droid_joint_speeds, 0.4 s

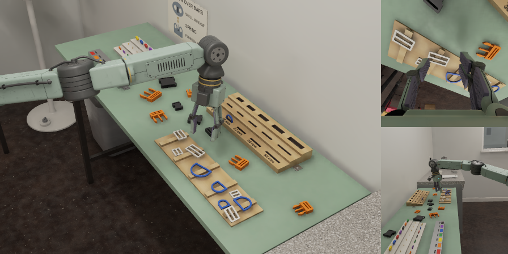R joints 63 105 -103 38 -77 101 -44, 682 -496 81, -16 -5 -99, 30 -95 0, 58. Torso joints 587. Base. Camera -130 -1200 901, 58 55 -60, 68 -73 0

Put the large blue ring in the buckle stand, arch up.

[-0.01, 0.00, 0.00, -0.01, 0.00, 0.00, 0.00, 0.51, 0.000, 0.099, 0.044, -0.202]
